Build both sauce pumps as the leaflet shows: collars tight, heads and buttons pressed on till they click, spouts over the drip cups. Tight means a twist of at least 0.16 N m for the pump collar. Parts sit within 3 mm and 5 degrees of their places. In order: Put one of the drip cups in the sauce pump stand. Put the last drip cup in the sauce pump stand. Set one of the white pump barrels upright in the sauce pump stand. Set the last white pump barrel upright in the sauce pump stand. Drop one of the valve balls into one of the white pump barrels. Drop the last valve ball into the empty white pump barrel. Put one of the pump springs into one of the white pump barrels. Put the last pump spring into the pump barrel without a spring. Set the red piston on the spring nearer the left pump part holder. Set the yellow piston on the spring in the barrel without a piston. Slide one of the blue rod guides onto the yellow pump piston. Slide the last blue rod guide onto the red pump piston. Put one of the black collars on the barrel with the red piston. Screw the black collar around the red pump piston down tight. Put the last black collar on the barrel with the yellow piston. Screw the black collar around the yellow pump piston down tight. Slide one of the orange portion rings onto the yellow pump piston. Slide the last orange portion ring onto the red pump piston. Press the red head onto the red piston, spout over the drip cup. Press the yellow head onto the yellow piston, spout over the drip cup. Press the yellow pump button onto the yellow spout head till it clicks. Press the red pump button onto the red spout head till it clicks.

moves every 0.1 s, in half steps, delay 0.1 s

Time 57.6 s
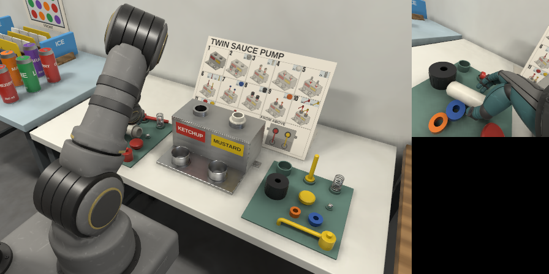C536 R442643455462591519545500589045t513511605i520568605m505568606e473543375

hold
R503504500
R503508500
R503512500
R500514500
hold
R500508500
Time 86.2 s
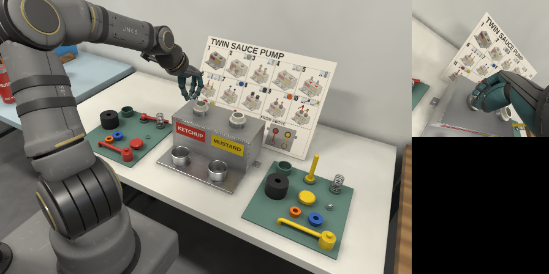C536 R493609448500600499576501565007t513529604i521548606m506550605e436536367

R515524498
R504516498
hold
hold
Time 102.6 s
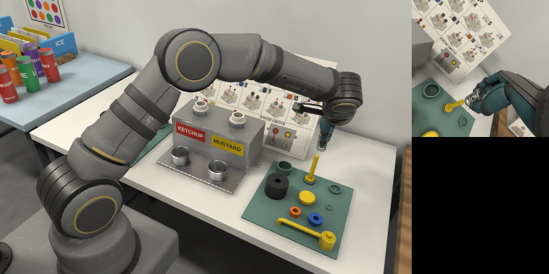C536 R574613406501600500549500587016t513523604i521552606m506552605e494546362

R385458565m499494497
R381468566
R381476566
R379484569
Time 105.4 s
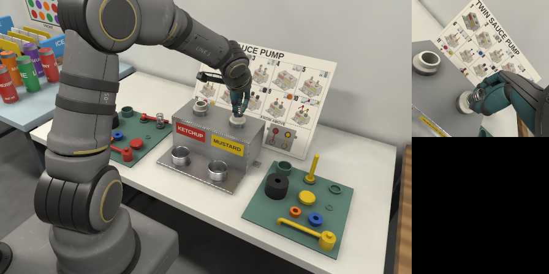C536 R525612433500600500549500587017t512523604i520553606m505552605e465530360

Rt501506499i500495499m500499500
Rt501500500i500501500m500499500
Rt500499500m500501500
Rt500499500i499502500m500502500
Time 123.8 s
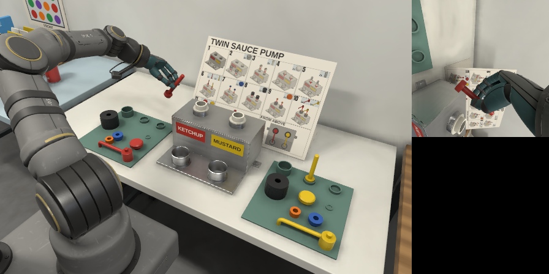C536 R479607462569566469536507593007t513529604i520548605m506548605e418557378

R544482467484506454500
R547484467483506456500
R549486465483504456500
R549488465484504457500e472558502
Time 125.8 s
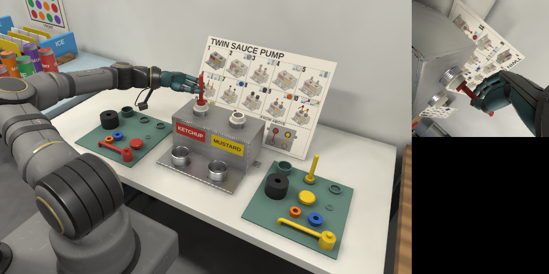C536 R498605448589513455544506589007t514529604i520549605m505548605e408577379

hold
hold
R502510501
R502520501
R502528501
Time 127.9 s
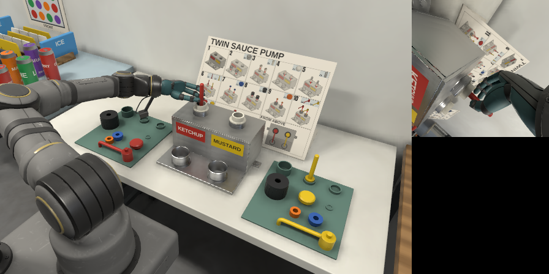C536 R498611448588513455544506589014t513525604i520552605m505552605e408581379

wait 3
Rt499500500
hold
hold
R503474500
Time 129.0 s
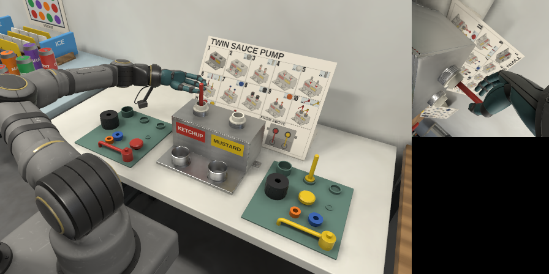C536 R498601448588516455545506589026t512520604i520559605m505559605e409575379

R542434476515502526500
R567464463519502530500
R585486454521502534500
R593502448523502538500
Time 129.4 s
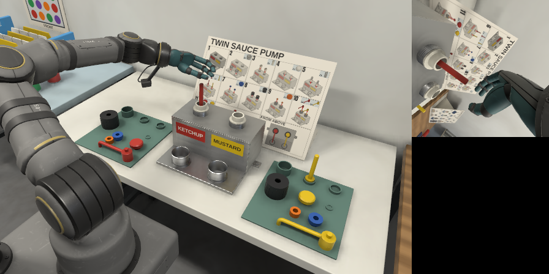C536 R505591444584533456545505589026t512520604i520559605m505559605e413561376

R596514448523502538500
R594522447523502538500
R596526448523502538500
R594530447523502541500
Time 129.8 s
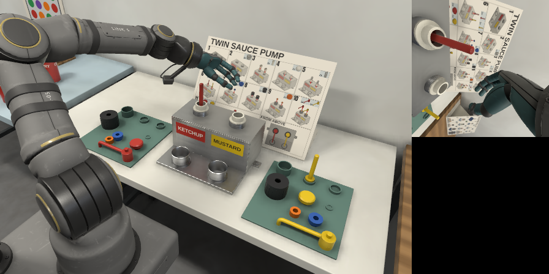C536 R522593435573557461545503589026t512520604i520559605m505559605e423548374

R593534448523502541500
R593536448521502540500
R593536448523504538500
R593536448523504538500
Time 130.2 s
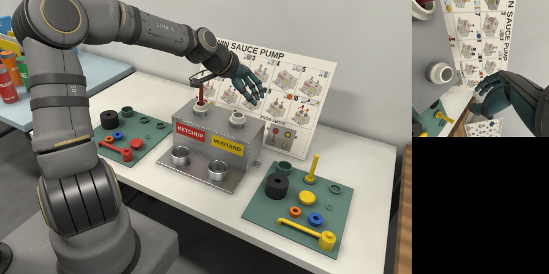C536 R537600427556577469546503589026t512520604i520559605m505559605e443536370

R591536450524502537500
R589538450524502537500e619494458
R589540450524502537500
R587544451523502538500
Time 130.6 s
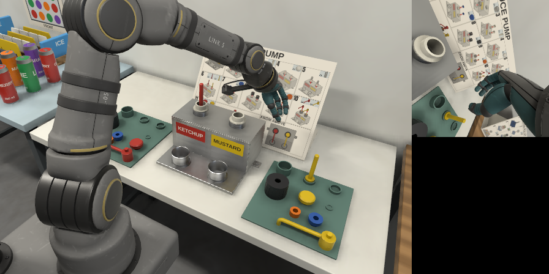C536 R552606418537591479547501588026t512520604i520559605m505559605e465531362

R589546450524502539500
R589550450524502539500
R586554450524502539500
R574554458521502534500
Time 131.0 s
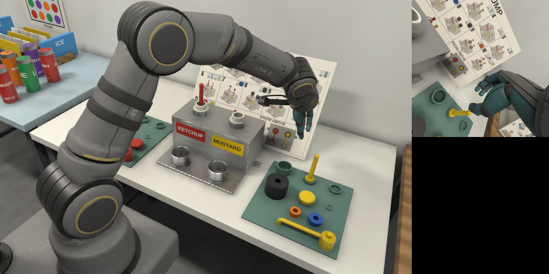C536 R567614410515599491548501588026t512520604i520559605m505559605e483536358

R559550466517500526500
R535534481511500515500
R518520489
hold
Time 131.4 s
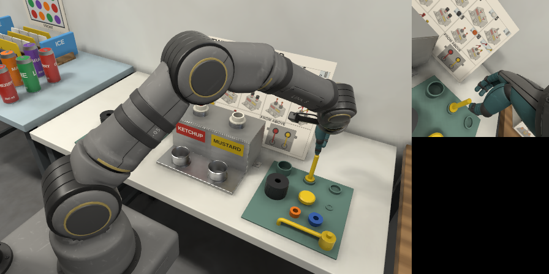C536 R576621405500600500549500587026t512520604i520559605m505559605e498545355

hold
hold
R497522500
R496544499498502499500
R496564499
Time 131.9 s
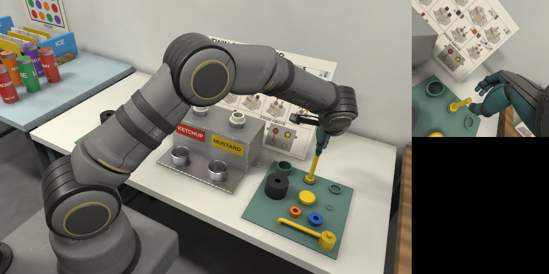C536 R576622405500600501549500587026t512520604i520559605m505559605e498546355

R498568499
R500558500
R500544500
R500526500
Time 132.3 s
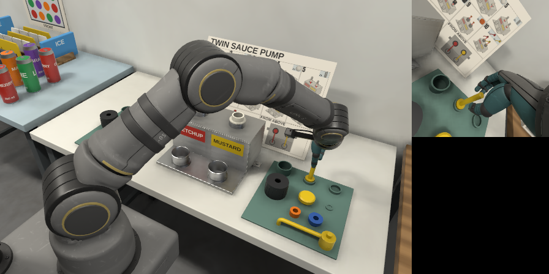C536 R576633405500600500549500587026t512520604i520559605m505559605e501549355

hold
hold
hold
Rt500502500i500497500m500497500
Rt500504500i500495500m500495500
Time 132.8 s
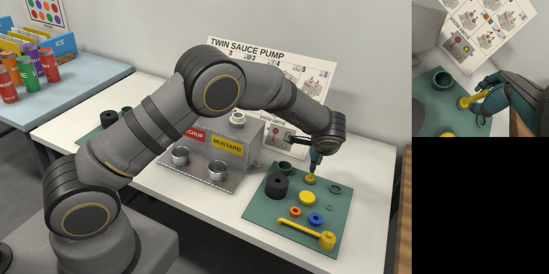C536 R576636405500600500549500587026t512520604i520559605m505559605e502551355

Ri500495500m500495500
Rt500504500i500494500m500495500
Rt500503500i500494500m500495500
Rt500503501i500494500m500495500
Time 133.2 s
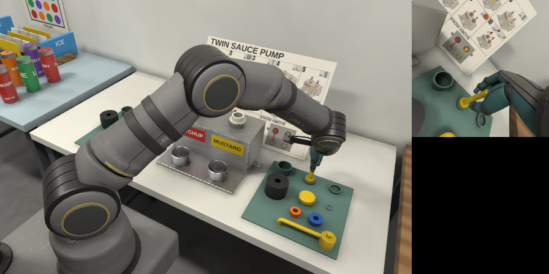C536 R576636405500600500549500587015t513525604i520552606m505552606e502551355

Rt500503501i500494500m500494500
Rt500504500i500494500m500494500
Rt500506500i500494500m500494500
Rt500505499i499497499m500498499
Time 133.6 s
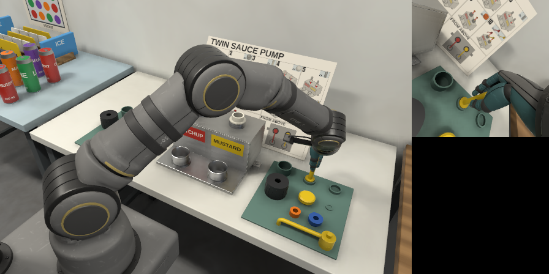C536 R576636405500600500549500587006t513527605i520546606m505546606e502551355

Rt501511496i498496498m500496497
Rt502517493i498494496m500494495
Rt502518493i498492496m500492495
Rt501516494
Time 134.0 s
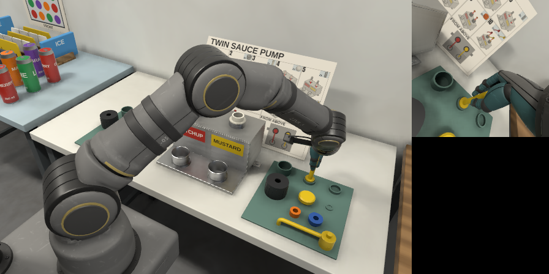C536 R576636405500600500549500587003t513530604i520545605m506547605e502551355

hold
hold
R500482500
R496458502
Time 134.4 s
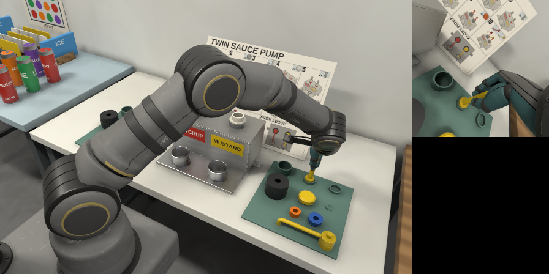C536 R576636405500600500549500587003t513530604i520545605m506547605e502551355

R488424508
R474406515
R455398524
R439400534
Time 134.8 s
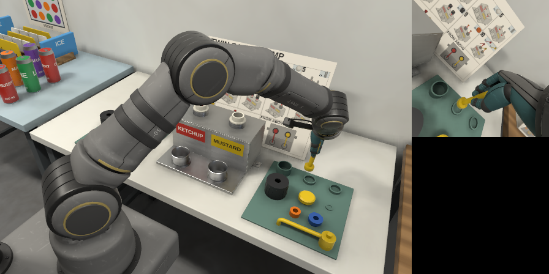C536 R573623406500600500549500587003t513530604i520545605m506547605e498546355

R419412544
R411422550
R403436554
R400444557
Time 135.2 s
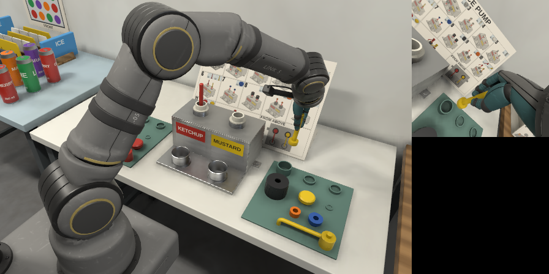C536 R559607414501600500550500587003t513530604i520545605m506547605e485536354

R396454558
R392460560
R392470560t502515494i498493497m498490495
R392480560
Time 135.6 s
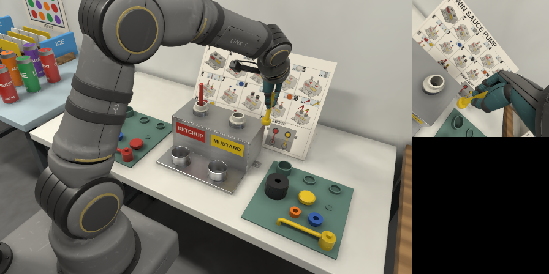C536 R541599424501600500550500587003t513530604i520545605m506547605e474530353

R411494550
R433504537
R465508519
R485506508
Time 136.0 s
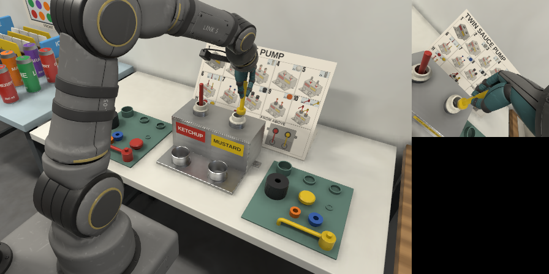C536 R526597432500600500549500587003t513530604i520545605m504546605e467528352

hold
hold
R502506501
R503510503
R502514504
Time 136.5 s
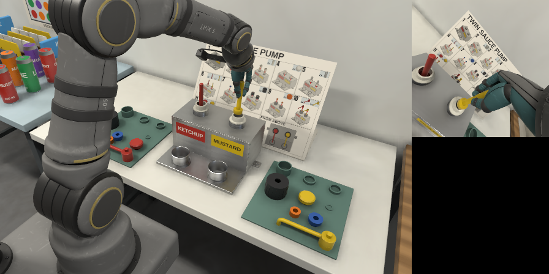C536 R525598433500600500549500587003t513530604i520545605m504546605e466527352

R503516503
R502518501
R502516501
R500512500
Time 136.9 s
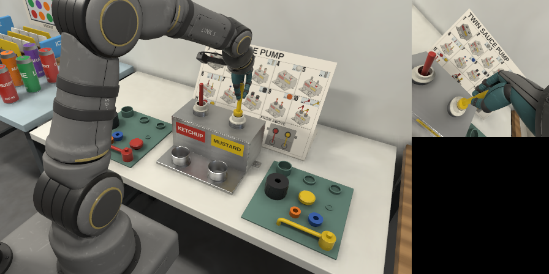C536 R525600433500600500549500587003t513530604i520545605m504546605e467528353

hold
Rt501514495
hold
hold
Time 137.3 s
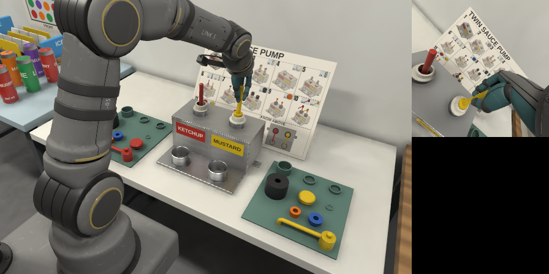C536 R525601433500600500549500587003t513530604i520545605m504546605e467528353

R500510500
R498520499
R498528499
R498528499
R498524499
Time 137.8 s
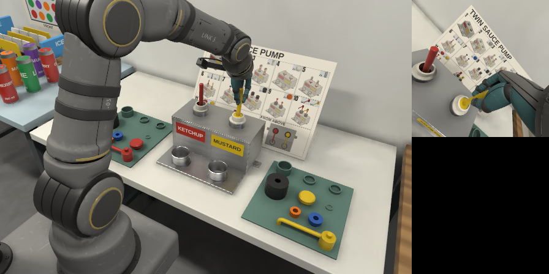C536 R525604433500600500549500587003t513530604i520545605m504546605e467528353

R500520500
R500514500
hold
hold
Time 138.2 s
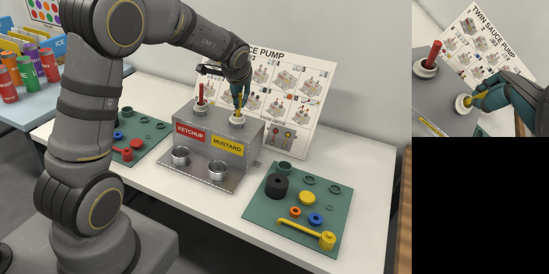C536 R525607433500600500549500587003t513530604i520545605m504546605e468529354

hold
hold
hold
Rt500508498i499496499m500495498
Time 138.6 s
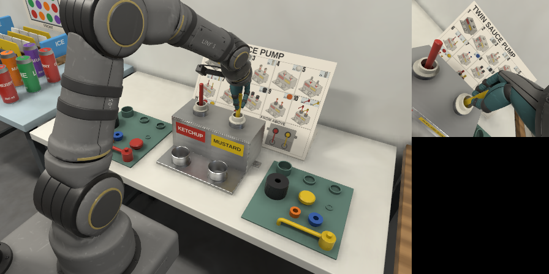C536 R525607433500600500549500587003t513530604i520545605m504546605e468529354

Rt500501500i500499500m500499500
Rt500499500i500501500m500501500
Rt500499500i500502500m500502500
Rt500499499i500502499m500502499
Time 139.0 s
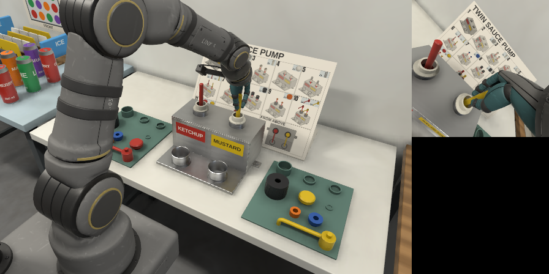C536 R525607433500600500549500587005t513528605i520546606m504547606e468529354

Rt500498500i500503500m500503500
Rt500492500i501511500m500509500
Rt500492500i500511500m500509500
Rt500495500m501507500
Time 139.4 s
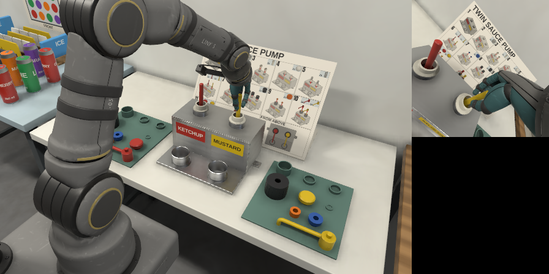C536 R525607433500600500549500587013t512525604i521551605m504552605e468529354

hold
hold
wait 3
R500474500t500495500i500505500m500505500
R501446498t500490500i500510500m500510500
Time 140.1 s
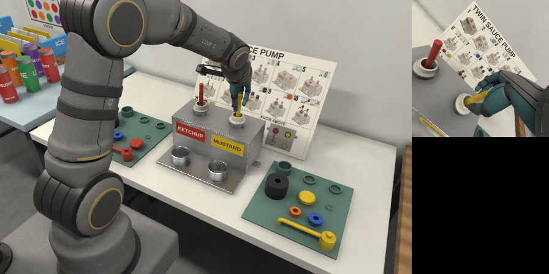C536 R525607433500600500549500587026t512520604i520559605m505559605e468529354

R503430497500502500500
R506440490500506500500
R522476469499512502500
R541508443500518500500
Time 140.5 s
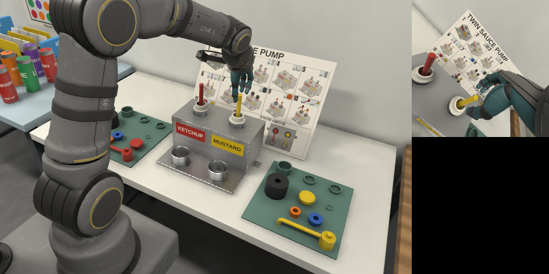C536 R525597432500600500550500586044t512511604i520568605m505568605e466527351

R558540418500522500500
R567556405500526500500
R569564399500528500500
R572568399500530500500
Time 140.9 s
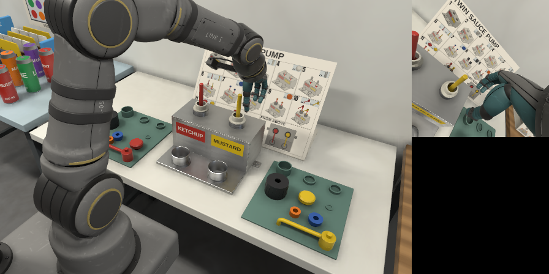C536 R534601420500600500560500580045t512510604i520568605m505569605e466527348

R572570399500530500500
R571570400500528500500
R569572399499528502500
R568572400500528500500
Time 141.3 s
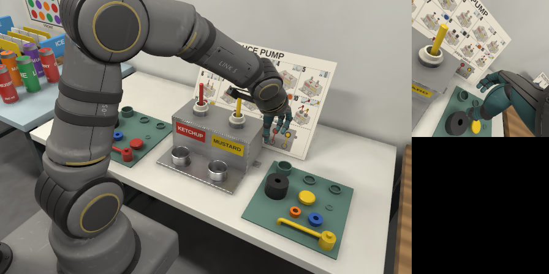C536 R546612403500600501574500568045t512510604i520568605m505569605e471527348

R568574400498530499500
R568576403498530499500
R568578403498530499500e566528488
R564578408500528500500
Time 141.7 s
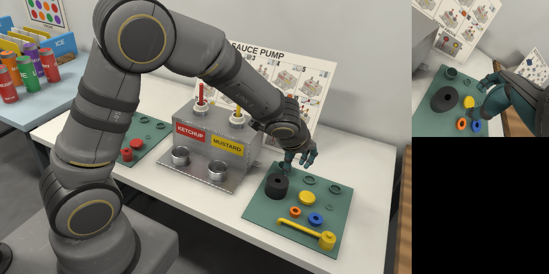C536 R558625386500600500584500554045t512510604i520568605m505569605e480531347

R554570422500522500500
R540558442500516500500
R523536467500510500500
hold
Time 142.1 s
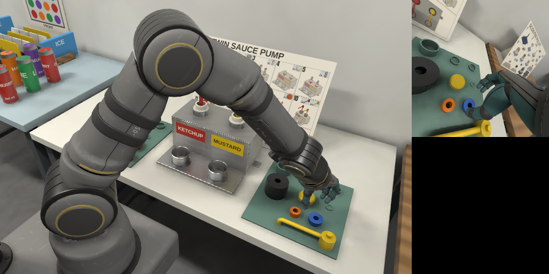C536 R568637372499600500591501541045t512510604i520568605m505569605e491536343

hold
hold
hold
hold
R499526502
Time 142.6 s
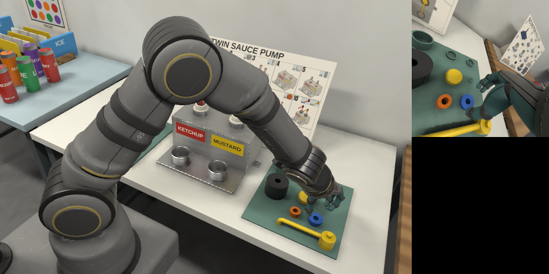C536 R570639370499600500592501539045t512510604i520568605m505569605e493537342

R497546500500500497500
R498556499
R498542499
R502524501
